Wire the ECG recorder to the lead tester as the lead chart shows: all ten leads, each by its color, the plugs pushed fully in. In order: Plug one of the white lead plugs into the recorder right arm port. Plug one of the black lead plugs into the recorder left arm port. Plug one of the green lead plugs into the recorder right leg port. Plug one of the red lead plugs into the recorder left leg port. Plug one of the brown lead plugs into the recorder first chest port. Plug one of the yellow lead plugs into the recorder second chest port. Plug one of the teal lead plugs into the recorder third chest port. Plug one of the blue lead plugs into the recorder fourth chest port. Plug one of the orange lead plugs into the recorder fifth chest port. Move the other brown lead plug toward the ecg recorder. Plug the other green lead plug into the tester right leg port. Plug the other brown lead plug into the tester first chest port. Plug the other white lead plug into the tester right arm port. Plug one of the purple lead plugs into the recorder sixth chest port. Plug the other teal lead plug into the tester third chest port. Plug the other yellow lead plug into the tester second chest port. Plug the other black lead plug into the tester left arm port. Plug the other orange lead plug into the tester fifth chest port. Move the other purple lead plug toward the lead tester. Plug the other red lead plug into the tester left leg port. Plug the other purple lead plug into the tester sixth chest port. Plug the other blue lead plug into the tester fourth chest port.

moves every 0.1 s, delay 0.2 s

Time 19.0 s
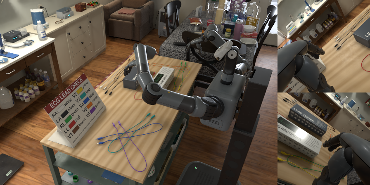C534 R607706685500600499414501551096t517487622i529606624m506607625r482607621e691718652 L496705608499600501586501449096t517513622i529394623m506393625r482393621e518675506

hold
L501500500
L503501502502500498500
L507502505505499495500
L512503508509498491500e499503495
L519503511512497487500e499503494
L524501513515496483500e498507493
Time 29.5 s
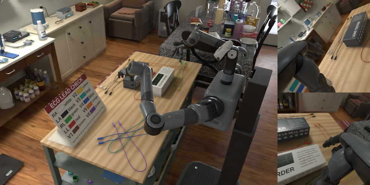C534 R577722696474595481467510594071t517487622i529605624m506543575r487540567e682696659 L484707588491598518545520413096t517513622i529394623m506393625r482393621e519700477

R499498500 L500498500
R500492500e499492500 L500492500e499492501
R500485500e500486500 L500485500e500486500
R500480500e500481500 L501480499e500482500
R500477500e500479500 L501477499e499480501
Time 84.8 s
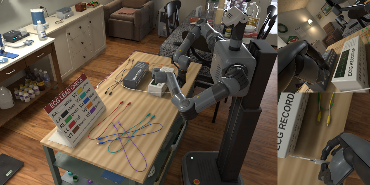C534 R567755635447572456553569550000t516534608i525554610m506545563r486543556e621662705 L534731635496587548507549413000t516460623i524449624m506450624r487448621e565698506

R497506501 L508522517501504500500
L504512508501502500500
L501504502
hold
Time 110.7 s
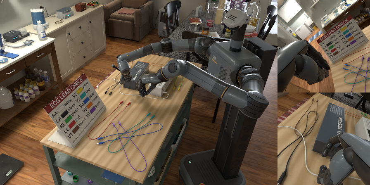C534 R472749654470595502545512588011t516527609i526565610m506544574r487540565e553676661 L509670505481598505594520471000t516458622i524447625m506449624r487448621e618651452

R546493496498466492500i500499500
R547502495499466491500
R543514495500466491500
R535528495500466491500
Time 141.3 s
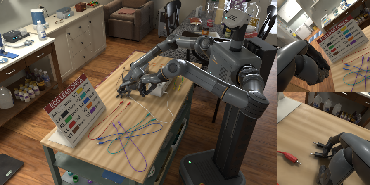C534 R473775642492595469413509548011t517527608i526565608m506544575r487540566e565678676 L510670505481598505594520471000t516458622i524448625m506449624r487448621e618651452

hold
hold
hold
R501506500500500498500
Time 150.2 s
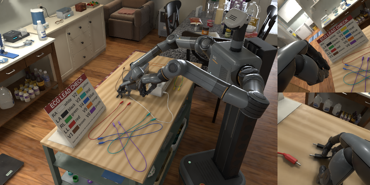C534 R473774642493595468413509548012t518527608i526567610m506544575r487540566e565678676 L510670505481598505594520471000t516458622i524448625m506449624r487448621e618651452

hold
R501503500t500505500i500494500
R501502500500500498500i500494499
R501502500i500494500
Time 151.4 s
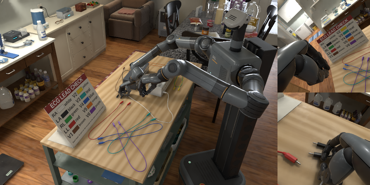C534 R473775642494595468413511548000t518534607i524552609m506544575r487540566e565678676 L509670505481598505594520471000t516458622i524448625m506449624r487448621e618651452

Rt500505500i500501500
Ri500501500
Rt500501499i500499499m500500499
Rt500501498i500497498m500500497r500500498
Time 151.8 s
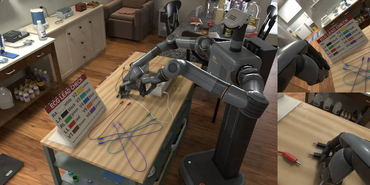C534 R473775642494595468413511548000t517538608i524550609m506544575r487540566e565678676 L510670505481598505594520471000t516458622i524448625m506449624r487448621e618651452

Rr500500497
Rt500498499i500503499m500500499r500500498
Rt500492501i501511501m500500501r500500501
Rt500489501i501515501m500500502r500500503
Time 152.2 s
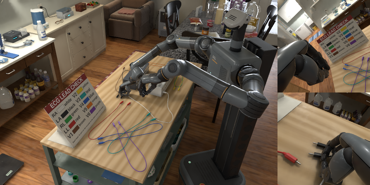C534 R473775642494595468413511548000t517539607i524550609m506544573r487541565e565678676 L510670505481598505594520471000t516458622i524448625m506449624r487448621e618651452

Rm500500502
Ri501508500
Rt500498499i500505500
hold
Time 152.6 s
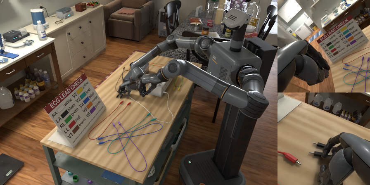C534 R473775642494595468413511548008t517529608i525563609m506544574r487540567e565678676 L510670505481598505594520471000t516458622i524448625m506449624r487448621e618651452

R500500500
R500498500i500502501
R500495499
R501491499i500499500
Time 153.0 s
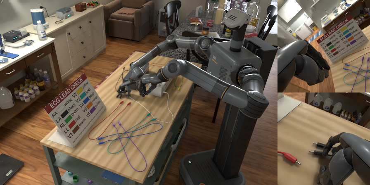C534 R473775642494595468413511548011t517527607i526567608m506544575r487540567e565678676 L510670505481598505594520471000t516458622i524448625m506449624r487448621e618651452

R503489499i500498500
R506489499
R508491499
R505495499500499500500
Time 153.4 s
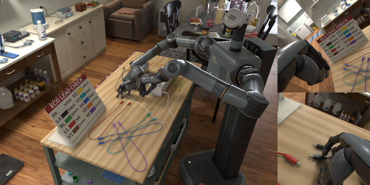C534 R474772642494595468413511548012t517527607i526567609m506544575r487540567e565676677 L509670505481598505594520471000t516458622i524448625m506449624r487448621e618651452

hold
R500500500500500500500
hold
R500500500
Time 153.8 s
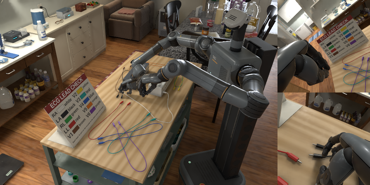C534 R476769642494595468413511547011t517527607i526566609m506544575r487540567e567674679 L510670505481598505594520471000t516458622i524448625m506449624r487448621e618651452

R499497500
R496483501500501500500
R490474502500502500500
R476484505500507500500
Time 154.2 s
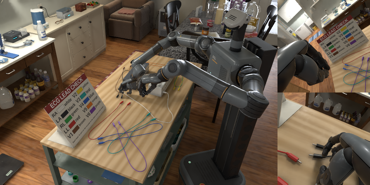C534 R475769642494595468413511548011t517527607i526566609m506544575r487540567e567674679 L510670505481598505594520471000t516458622i524448625m506449624r487448621e618651452

R467503508500511500500
R474521506500510500500
R488529503500508501500
R498520501
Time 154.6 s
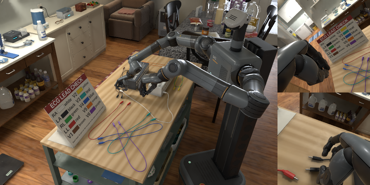C534 R466763644491595469418511556011t517527607i526566609m506544575r487540567e563674675 L510670505481598505594520471000t516458622i524448625m506449624r487448621e618651452

hold
R501500501
hold
R499501500
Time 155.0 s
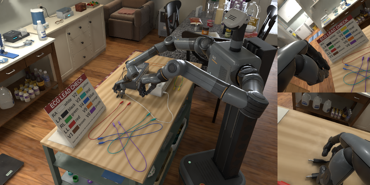C534 R463771645488594469422510561011t517527607i526566609m506544575r487540567e561680671 L509670505481598505594520471000t516458622i524448625m506449624r487448621e618651452

R496503501501499499500
R494504502
R494504503500498500500
R494505503500498500500
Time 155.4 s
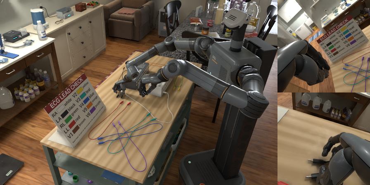C534 R462772645489595470421510561011t517527607i526566609m506544575r487540567e560680670 L509670505481598505594520471000t516458622i524448625m506449624r487448621e618651452

R496507501
R499507501500499500500
R498505501
R497503501
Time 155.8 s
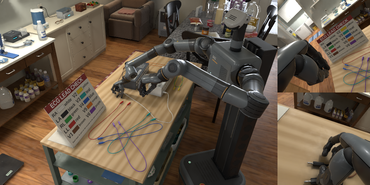C534 R460774646490595470420510559011t517527607i526566609m506544575r487540567e559683667 L510670505481598505594520471000t516458622i524448625m506449624r487448621e618651452

R496502502
R496501502
R496501501
R496502501
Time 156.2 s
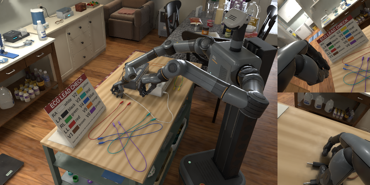C534 R459776646490595470420510558011t517527607i526566609m506544575r487540567e559685666 L510670505481598505594520471000t516458622i524448625m506449624r487448621e618651452

R496502502t500500501
R496501502
hold
R499500500
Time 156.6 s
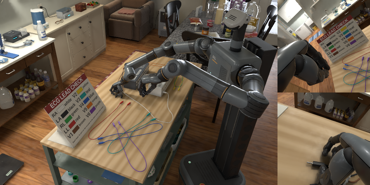C534 R457776647490595470420510558011t517527607i526566609m506544575r487540567e558687664 L510670505481598505594520471000t516458622i524448625m506449624r487448621e618651452

hold
hold
hold
R500501500
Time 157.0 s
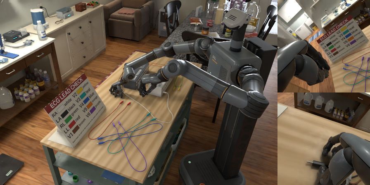C534 R456776647490595470420510559011t517527608i526566609m506544575r487540567e558687663 L510670505481598505594520471000t516458622i524448625m506449624r487448621e618651452

R500502500499501501500
R501504500
R501505500500500500500
R500504500
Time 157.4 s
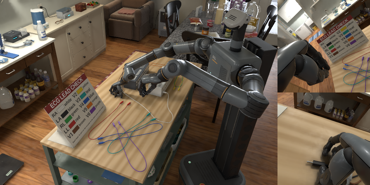C534 R456777647489595469420510559011t517527608i526566609m506544575r487540567e558688663 L510670505481598505594520471000t516458622i524448625m506449624r487448621e618651452

R500500500500500500500
hold
hold
hold
